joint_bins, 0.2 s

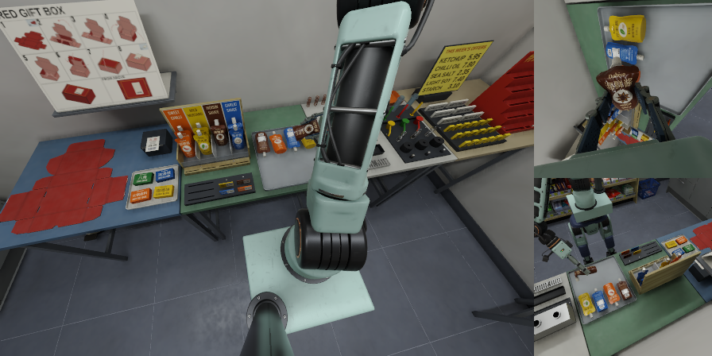R joints 14 35 -32 119 -101 -58 -32, 493 -162 208, 51 39 -76, -76 -21 -61, 51. Torso joints 438. Base. Camera -15 122 757, 49 -10 -87, -20 -98 0

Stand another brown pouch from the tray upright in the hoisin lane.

149 153 135 98 114 83 164 92 128 128 128 128
